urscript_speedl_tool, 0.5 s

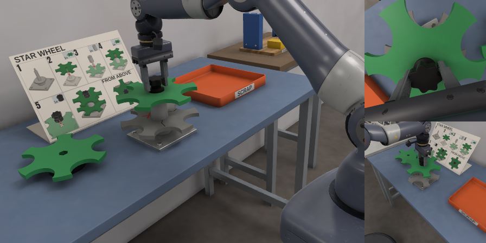R -108 348 991, 0 100 -1, -82 -1 -57, 51. Base. Camera 519, -4 43 90, 100 9 0

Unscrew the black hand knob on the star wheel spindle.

speedl(in_tool([0.005, 0.001, 0.001, 0.00, 0.00, -0.01]), a=5)
rq_move(159)
set_base([0.000, 0.000, 0.000])
